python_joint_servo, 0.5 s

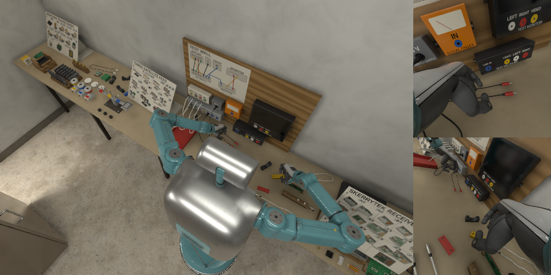R joints 82 70 -96 123 72 -38 30, 407 -200 182, -13 22 -97, 85 53 0, 10, tips 18 29 106, 18 65 108, 6 43 74. L joints 78 58 -109 101 32 -25 96, 507 229 88, 2 -44 -90, -100 -8 1, 11, tips 17 -29 107, 17 -65 108, 6 -44 74. Torso joints 366. Base. Camera -271 -143 1418, 45 29 -84, 55 -83 1
right.servo_j([1.427, 1.229, -1.673, 2.153, 1.258, -0.662, 0.521])
right.gripper.move(0.010)
right.move_thumb(0.018, 0.029, 0.106)
right.move_index(0.018, 0.065, 0.108)
right.move_middle(0.006, 0.043, 0.074)
left.servo_j([1.362, 1.014, -1.898, 1.771, 0.552, -0.430, 1.673])
left.gripper.move(0.011)
left.move_thumb(0.017, -0.029, 0.107)
left.move_index(0.017, -0.065, 0.108)
left.move_middle(0.006, -0.044, 0.074)
torso.move(0.366)
base.move(0.000, 0.000, 0.000)

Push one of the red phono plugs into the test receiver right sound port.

right.servo_j([1.428, 1.229, -1.672, 2.155, 1.260, -0.664, 0.522])
right.move_thumb(0.018, 0.029, 0.107)
right.move_index(0.018, 0.065, 0.107)
left.servo_j([1.583, 0.654, -2.416, 1.364, 0.901, 0.120, 1.446])
left.move_thumb(0.016, -0.029, 0.106)
torso.move(0.365)
